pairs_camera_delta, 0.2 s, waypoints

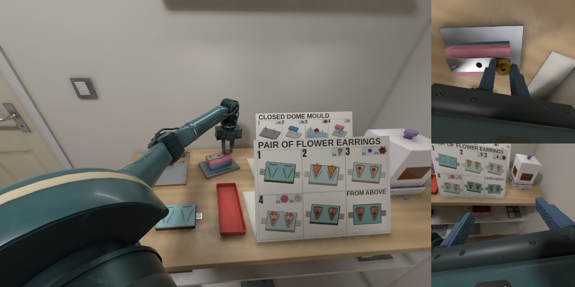R 433 204 -34, 15 -19 97, 92 -32 -21, 110. L 55 34 721, 0 86 51, 99 -8 15, 25. Base. Head 44 31. Camera 1285, 0 -86 -51

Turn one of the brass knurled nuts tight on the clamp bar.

R: position x=+1 y=+0 z=+1 | L: position x=+1 y=-1 z=+2 rotation rx=+0.5 ry=+25.1 rz=+14.5 grip=-10 | base forward=+0 left=+0 turn_left=+0.0 | head pan=-0.1 tilt=+0.0
